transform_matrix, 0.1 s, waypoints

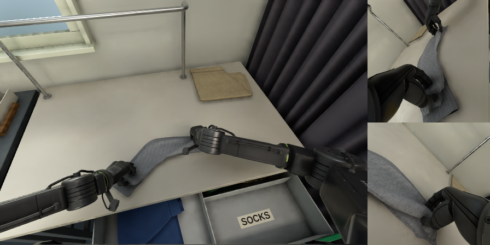R 477 -47 795, 4 1 -100, 97 23 4, 22, tips 12 25 104, 17 60 105, 3 59 105, -10 55 102, -23 56 92. L 329 196 795, 3 -2 -100, -91 42 -4, 23, tips 13 -24 104, 18 -60 105, 4 -60 105, -11 -56 102, -24 -57 92. Base. Head 0 53. Camera 126 0 1392, 60 0 -80, 0 -100 0
right matrix: -0.231 0.972 0.037 0.477 0.973 0.231 0.006 -0.047 -0.003 0.037 -0.999 0.795; gripper: 0.022; thumb: 0.012 0.025 0.104; index: 0.017 0.060 0.105; middle: 0.003 0.059 0.105; ring: -0.010 0.055 0.102; little: -0.023 0.056 0.092
left matrix: -0.418 -0.908 0.034 0.329 -0.908 0.418 -0.020 0.196 0.004 -0.039 -0.999 0.795; gripper: 0.023; thumb: 0.013 -0.024 0.104; index: 0.018 -0.060 0.105; middle: 0.004 -0.060 0.105; ring: -0.011 -0.056 0.102; little: -0.024 -0.057 0.092
base: 0.000 0.000 0.000
head: -0.001 0.921

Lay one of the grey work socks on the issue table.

right matrix: -0.228 0.973 0.030 0.477 0.974 0.228 0.010 -0.047 0.003 0.032 -0.999 0.799; thumb: 0.013 0.025 0.104; index: 0.017 0.061 0.106; middle: 0.003 0.060 0.104; ring: -0.010 0.056 0.102; little: -0.023 0.057 0.092
left matrix: -0.418 -0.908 0.033 0.329 -0.909 0.417 -0.020 0.196 0.004 -0.039 -0.999 0.799; gripper: 0.024; thumb: 0.013 -0.022 0.105; index: 0.018 -0.059 0.105; ring: -0.011 -0.055 0.102; little: -0.024 -0.058 0.092
